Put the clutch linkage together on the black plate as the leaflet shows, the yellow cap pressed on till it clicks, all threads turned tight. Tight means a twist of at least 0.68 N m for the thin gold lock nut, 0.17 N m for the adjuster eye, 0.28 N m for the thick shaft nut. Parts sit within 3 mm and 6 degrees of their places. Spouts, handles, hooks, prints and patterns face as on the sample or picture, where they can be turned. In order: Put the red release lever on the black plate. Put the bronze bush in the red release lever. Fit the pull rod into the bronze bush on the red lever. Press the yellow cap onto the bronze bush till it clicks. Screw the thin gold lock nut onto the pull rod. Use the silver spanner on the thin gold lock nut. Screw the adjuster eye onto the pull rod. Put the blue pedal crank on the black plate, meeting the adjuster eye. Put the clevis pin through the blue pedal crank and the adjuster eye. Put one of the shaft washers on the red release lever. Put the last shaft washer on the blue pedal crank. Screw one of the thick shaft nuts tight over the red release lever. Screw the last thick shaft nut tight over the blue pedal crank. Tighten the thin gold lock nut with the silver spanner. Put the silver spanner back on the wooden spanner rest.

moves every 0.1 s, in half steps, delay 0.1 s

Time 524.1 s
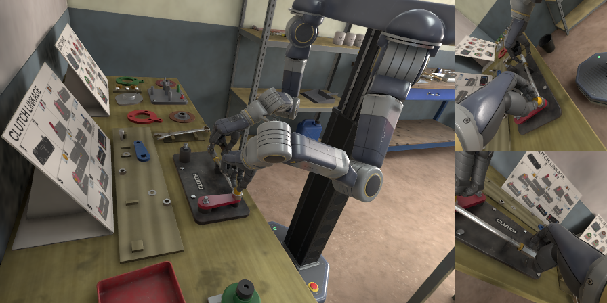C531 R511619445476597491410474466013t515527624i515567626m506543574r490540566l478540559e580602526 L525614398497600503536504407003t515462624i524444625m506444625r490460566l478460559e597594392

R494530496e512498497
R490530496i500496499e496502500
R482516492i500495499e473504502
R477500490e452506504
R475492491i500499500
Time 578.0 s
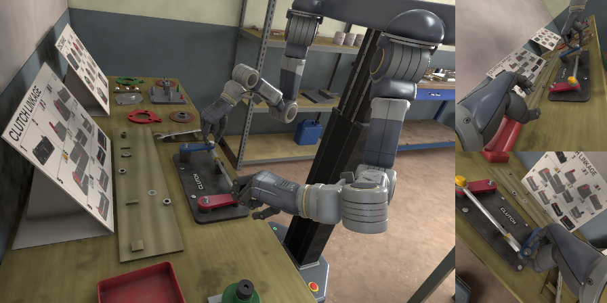C531 R504615455501600499421500439015t515526624i516568625m506545569r490541562l478540555e573603517 L527601364462589526574547451040t515481624i524426625m506425625r490460566l478460559e608595390

Rr500500502
Rm500500502r500500502l501500502
hold
Rt500505500i500496500m500499503l501499503
hold
hold
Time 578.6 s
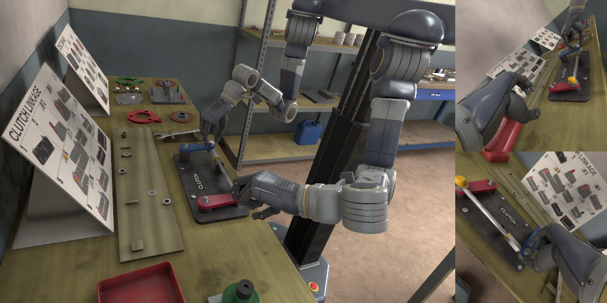C531 R504615455501600499421500439011t515529624i516566625m507544574r490540566l479539559e573603517 L527601364462589526574547451040t515481624i524426625m506425625r490460566l478460559e608595390

Rt500504500i500496500
Rt500504500i500496500
Rt500504500i500496500
Rt500499500i499500500
Rt500504499i500496499m500500499l500501499
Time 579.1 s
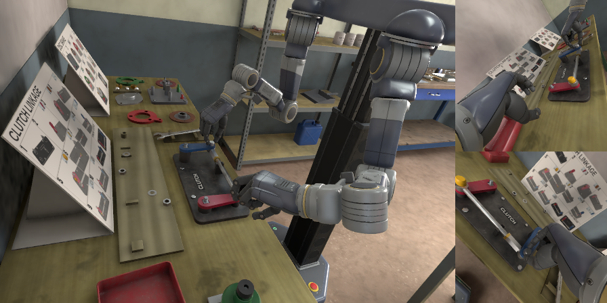C531 R504615455501600499421500439006t515532625i515563626m507544574r490540566l479539560e573602517 L527601364462589526574547451040t515481624i524426625m506425625r490460566l478460559e608595390

Rt500508497i501492497m500500497r500500497l500500498
Rt501511496i502489496l501500497
Rm500500497l501500497
Rt501511497m500500497r500500497
Rm500500497l500500497
Rm500500497r500500497
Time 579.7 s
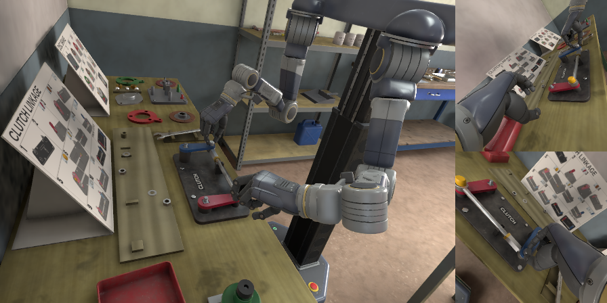C531 R504615455501600499421500439004t515534624i516561625m507544570r491540562l479539556e573603517 L527601364462589526574547451040t515481624i524426625m506425625r490460566l478460559e608595390

Rt501510497m500500497r500500497l500500498
Ri501490497m500500497l500501498
R503500501m500500497r499501497
R502500499
R504500498m500500497l500501499
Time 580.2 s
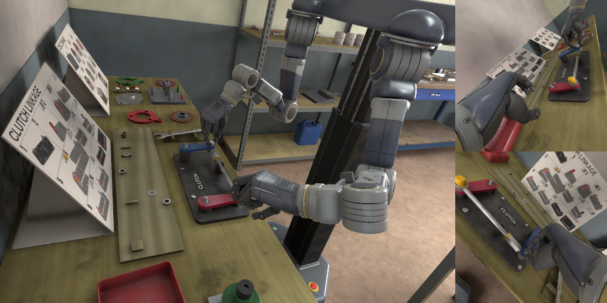C531 R504615455500600499421500439004t515534624i515561625m507544566r490541558l479540553e573602517 L527601364462589526574547451040t515481624i524426625m506425625r490460566l478460559e608595390

R504498498
R502500499m500501498r500501499l500501499
R502500499
hold
Rr500501499l500501499
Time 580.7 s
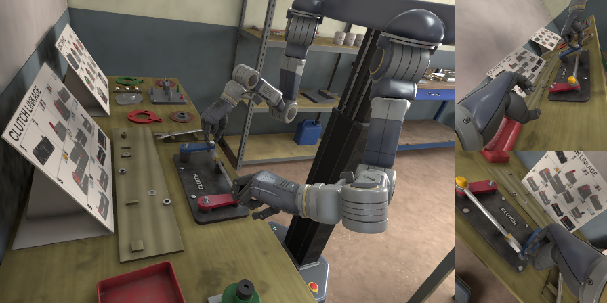C531 R504615454501600499421500439005t515534624i515561625m507545563r490542557l478541551e573602517 L527601364462589526574547451040t515481624i524426625m506425625r490460566l478460559e608595390

hold
Rt501505499i501495499
Rt500501500i500500501r500499501l500499501
Rt500498500i500501500
Rt500497500i500503500
Rt500496500i500504499
hold
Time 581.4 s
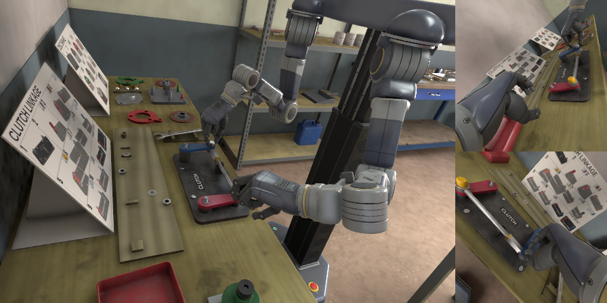C531 R505615454501600499421500439009t514531624i515565625m507545563r490541557l478541552e573602517 L527601364462589526574547451040t515481624i524426625m506425625r490460566l478460559e608595390

Rt501496500i500501500m500499502r500500501l501500501
Ri500501500m500499506r500500502l501499504
Rr500500505l501499503
Rt500498500i500501500m499500506r500499504l501498504
Rm499501504l501498503
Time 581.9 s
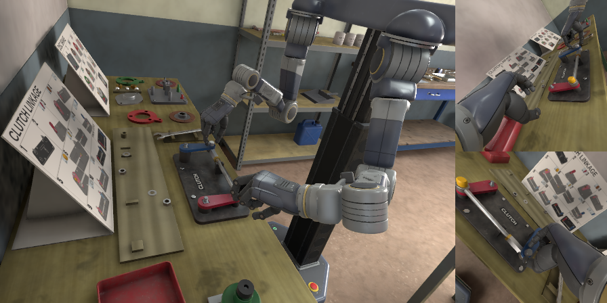C531 R505615454501600499421500439014t515527624i515567625m507544569r490541561l479540555e573602517 L527601364462589526574547451040t515481624i524426625m506425625r490460566l478460559e608595390

Rr500500502
Rm500500502r500500502l500500502
R500500504t500504500i500497500m500499503r500500504l500501503
R498500505m500499503l500501502
R499500507i500497500
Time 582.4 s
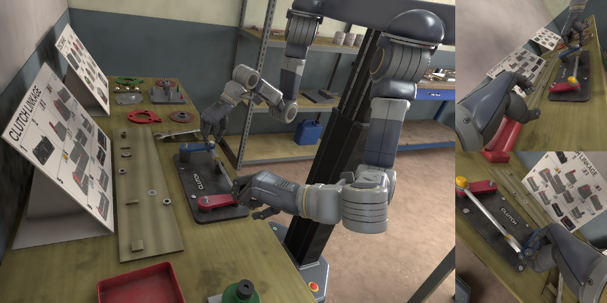C531 R504615454500600499421500439012t515528624i516566625m506543573r490540566l479539559e573602517 L527601364462589526574547451040t515481624i524426625m506425625r490460566l478460559e608595390

Rt500504500i500497500
Ri500497500
Rt500503500i500496500
Rt500503500i500496500
Rt500504500i499500500
Rt500506498i500494498m500500499r500500499
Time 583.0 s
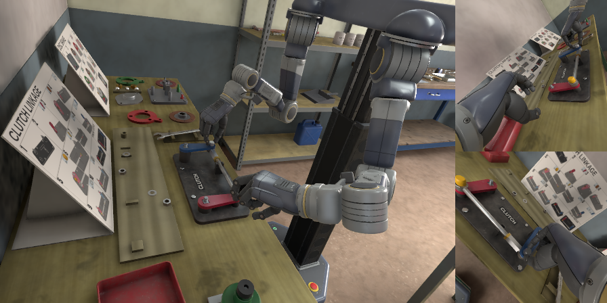C531 R504615455500600499421500439006t515532624i516562626m506543574r490540566l479539560e573603517 L527601364462589526574547451040t515481624i524426625m506425625r490460566l478460559e608595390

R502498499t501513496i502487496m500500497r500500497l500500497
R503500497t502518493i503481493l501500497
R503500497m500500497r500500497
R503498497t502519493i503481493m500500497r500500497l501501497
Rt502518494m500500497r500500497
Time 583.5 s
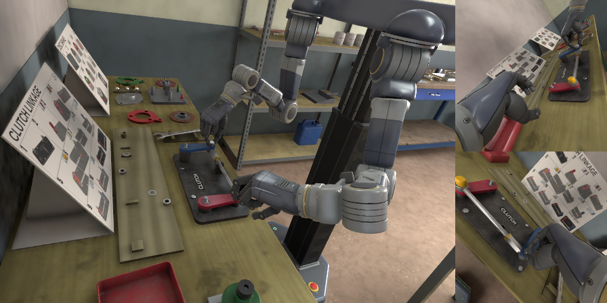C531 R504615454501600499421500439003t515534624i515561625m506544571r490540563l479539557e573602517 L527601364462589526574547451040t515481624i524426625m506425625r490460566l478460559e608595390

Rm500500497r500500497
R501500502i503482493m500500497r500500497l500500498
hold
Rt501510497i501491497m500500499r500500499
Rt499500500i500499500m500500502r500500501l500500501
Rt500498500i500501500m500500502
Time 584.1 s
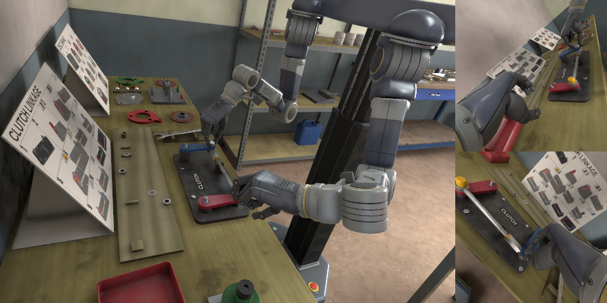C531 R504615453501600499421500439005t514533624i515561625m506544567r491540559l479540553e573602517 L527601364462589526574547451040t515481624i524426625m506425625r490460566l478460559e608595390

Rt500497500i500503500
Rt501497500i500504500r500500501
Rt501495500i500505500m500500501r500500502l500500502
Rm500500502
Rm500500502r500500502
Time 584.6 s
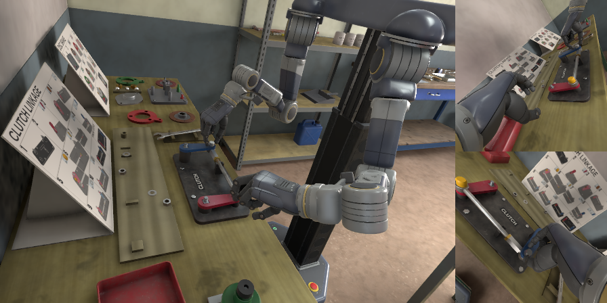C531 R504615453501600499421500439013t515527624i516566625m506544569r491540562l479540556e573602517 L527601364462589526574547451040t515481624i524426625m506425625r490460566l478460559e608595390

Rm500500502r500500502l500500502
Rm500500502
Rm500500502r499500502l500500502
Rm500500502r499500502
Rm500500502l500500501
Rr500500502
hold
Rl501499501 Lt500501501i499498501m500501500
Lt500508502i498491502m500509496
Lt500519502i495480502m499524479
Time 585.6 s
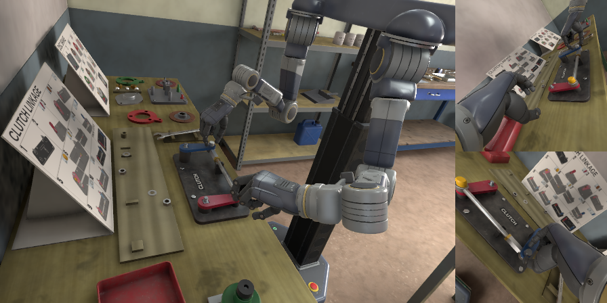C531 R504615453501600499421500439015t515526624i516567625m507544574r490540566l479539559e573602517 L527601364462589526574547451041t515481624i523424626m506426625r490460566l478460559e608595390

Lt500526499i493476499m500530459
Lt501524497i494478496m500521459
Lm501508474
Li498494498
Lm500500495
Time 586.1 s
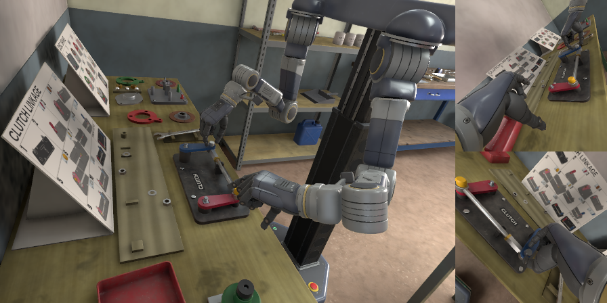C531 R504615453501600499421500439015t515526624i516567625m507544574r490540566l479539559e573602517 L527601364462589526574547451070t515511623i516395624m506457579r490460566l478460559e608595390

Lm500500495
hold
R501494502 L498500505500498500500t500492501i500508502
R501488502 L489502509499496498500t500488502i500512502
R500480504 L477508518500492494500t499487501i500511501
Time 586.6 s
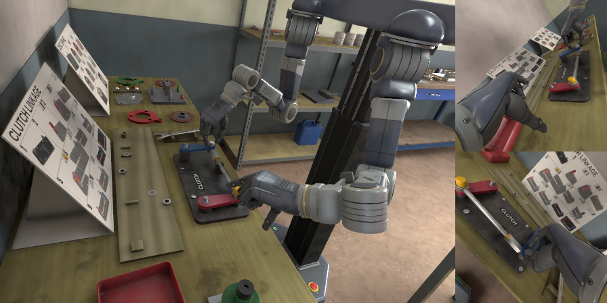C531 R504614453501600499421500439015t515526624i516567625m507544574r490540566l479539559e573602516 L526601365462589526574546452066t516508624i515398625m506457574r490460566l478460559e608595391

R497472510498498501500 L463512526499488492500t500489498i500512495
R492468518495492504500 L449512534498484490500t500490492i500511490
R485470528490486506500 L441514540497480488500t500489485i501513483
R477478538486480508500 L438514543497478488500t500490484i501511486
R470484547485474511500 L438512543497476488500t501489489i501510492
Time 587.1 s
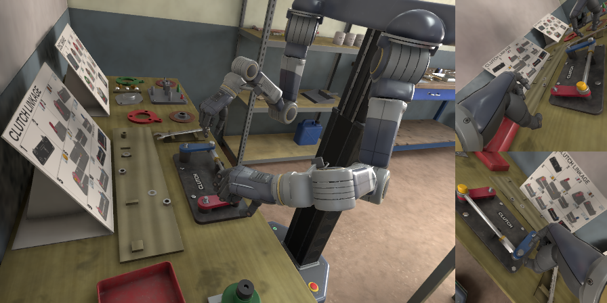C531 R502607457498600494426494433015t515526624i516567625m507544574r490540566l479539559e572602516 L513605372467592520585538462035t515489615i516420612m506457574r490460566l478460559e604597395

R467488552484472513500 L438512543497478488500t500493496i499500500
R467490552481472512500 L439512540497478488500t501488496i501508497m500500498r500499498l501500499
R467490550481470512500 L439512540497478488500t501497499i501504499m500499500r500499500l500501501e478494494
R467488550482470514500 L437512541495478489500t501498499m500500501r500500501
R467490550482472514500 L437514541497478488500i500500501
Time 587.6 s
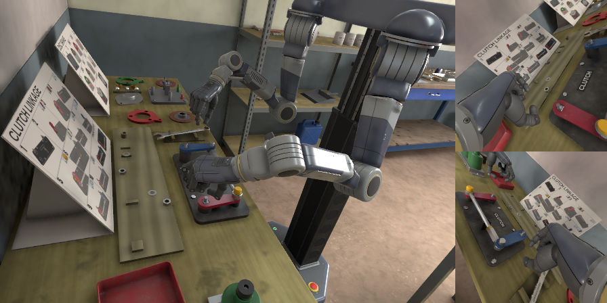C531 R492604470490597476448474418015t515526624i516567625m507544574r490540566l479539559e570602514 L496609383476596512595526481018t517476606i517430607m506456573r490459565l479461559e598595395

R467490550481472512500e448490448 L439512540498478490500t500497499i501506498m500500499r500500499l500500499
R470490549483472511500 L439512540497476488500t501488496i502514494m500500497r500500497l501500497
R473490544485474511500 L436514539497476488500t500500501i500499501m501500500r499500500l501500500
R478492535489480509500 L440518538497478488500t500503501m500500501r500500501
R486496523492486507500 L447526535496478491500
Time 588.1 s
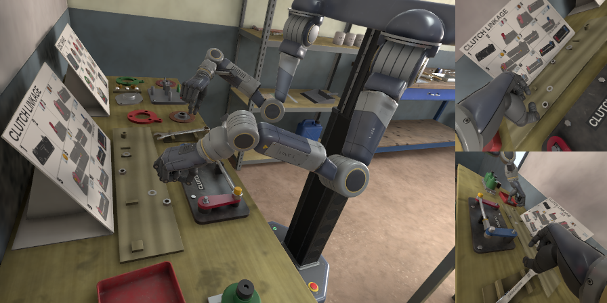C531 R483601482488590457473456414015t515526624i516567625m507544574r490540566l479539559e555599504 L478613393486599506599514501010t517472605i518436606m506457573r490460565l479461559e584591393

R495498513 L456534529496478491500
R500498506500498500500 L467546524496478491500
L476546516495480493500
R502498499500500500500 L485540511496486495500
L490524508497492497500
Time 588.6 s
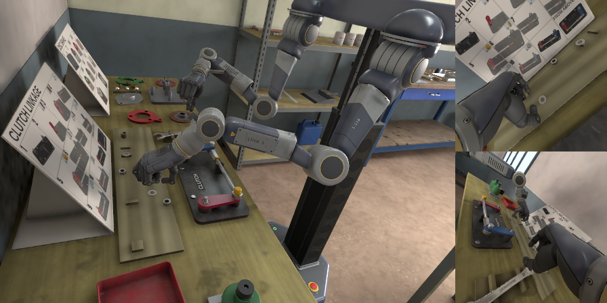C531 R481601485489588455478453414015t515526624i516567625m507544574r490540566l479539559e552598503 L469624399494600500598506518018t517477606i517430608m506457574r490460566l479461560e575588397

L497510503
L503502501500498500500
hold
hold
L502498499
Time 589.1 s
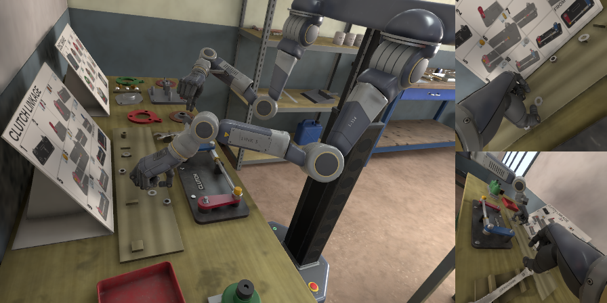C531 R481600484489588455478453414015t515526624i516567625m507544574r490540566l479539559e552598503 L467627400495600499597505522019t517477606i517430608m506457574r490460566l479461560e573587398

hold
R504500498 L501498497
hold
R502498499 L504498498
hold
hold
